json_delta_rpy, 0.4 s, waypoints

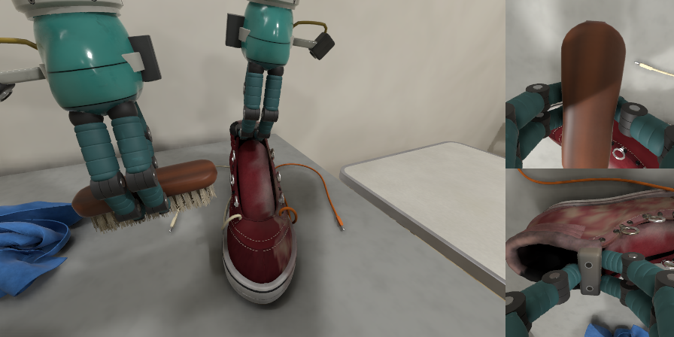R 508 -82 949, 15 12 -98, -99 6 -14, 12, tips 0 -14 145, 12 15 146, -12 14 145. L 399 46 927, 0 -9 -100, 99 11 -1, 27, tips 0 22 145, 12 -21 146, -12 -22 145. Base. Head -12 30. Camera 196 -18 1060, 85 -18 -50, -21 -98 0

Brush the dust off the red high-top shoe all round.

{"right": {"position": {"x": 0.6, "y": -0.1, "z": -0.8}, "rotation": {"roll": 0.0, "pitch": -0.1, "yaw": 0.1}, "grip": 0.00, "thumb": {"thumb_x": 0.0, "thumb_y": 31.3, "thumb_z": -18.2}, "index": {"index_x": 0.0, "index_y": -26.0, "index_z": -12.0}, "middle": {"middle_x": 0.0, "middle_y": -24.1, "middle_z": -12.2}}, "left": {"position": {"x": -65.4, "y": -78.6, "z": -1.8}, "rotation": {"roll": 4.8, "pitch": -0.1, "yaw": 3.5}, "grip": 0.09, "thumb": {"thumb_x": 0.0, "thumb_y": -30.3, "thumb_z": -14.7}, "index": {"index_x": 0.0, "index_y": 24.4, "index_z": -10.0}, "middle": {"middle_x": 0.0, "middle_y": 24.8, "middle_z": -10.5}}}
